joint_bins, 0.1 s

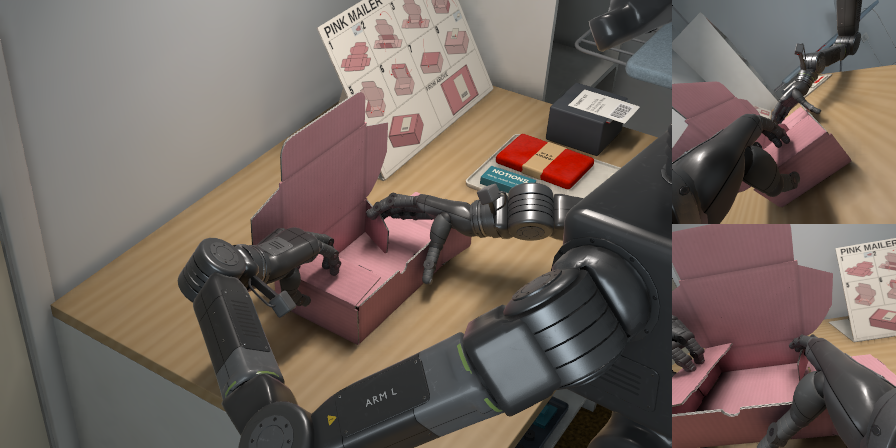R joints 14 34 -34 118 6 -40 82, 484 -80 52, 35 69 -63, 94 -26 24, 96, tips 15 -32 111, 21 120 115, 6 123 115, -16 124 111, -29 117 92. L joints 50 37 -44 83 113 -68 -70, 492 95 82, 1 -48 -88, 0 88 -48, 47, tips 15 -17 125, 24 -77 125, 6 -80 126, -10 -40 66, -21 -39 59. Torso joints 239. Base. Camera -302 944 1044, 54 -60 -59, -74 -67 0

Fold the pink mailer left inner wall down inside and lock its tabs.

128 128 128 128 128 128 128 255 128 131 129 128 126 129 129 127 128 127 129 128 128 128 128 134 128 121 132 117 128 139 110 128 125 128 128 128 128 128 129 127 128 128 128 128 128 128 128 128 128 128
